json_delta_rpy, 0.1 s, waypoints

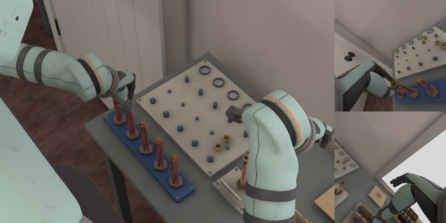R 448 -130 269, 0 0 -100, 100 0 0, 81, tips 13 -10 103, 18 89 104, 3 90 105. L 346 258 124, 0 0 -100, -87 -49 0, 5, tips 13 -26 105, 14 -51 106, 5 -37 53. Base. Camera 2 -404 998, 35 52 -78, 80 -61 -4

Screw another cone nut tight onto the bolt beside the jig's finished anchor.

{"right": {"position": {"x": 0.0, "y": 0.3, "z": 0.1}, "thumb": {"thumb_x": -0.1, "thumb_y": 0.0, "thumb_z": 0.0}}, "left": {"position": {"x": 0.9, "y": 0.4, "z": -2.0}, "rotation": {"roll": -0.3, "pitch": -0.3, "yaw": -32.4}, "grip": 0.00, "thumb": {"thumb_x": 1.3, "thumb_y": -12.2, "thumb_z": -3.9}, "index": {"index_x": 0.7, "index_y": 11.7, "index_z": -3.8}, "middle": {"middle_x": -0.1, "middle_y": -0.2, "middle_z": 0.7}}, "base": {"forward": 0.3, "left": -0.7, "turn_left": 0.0}}
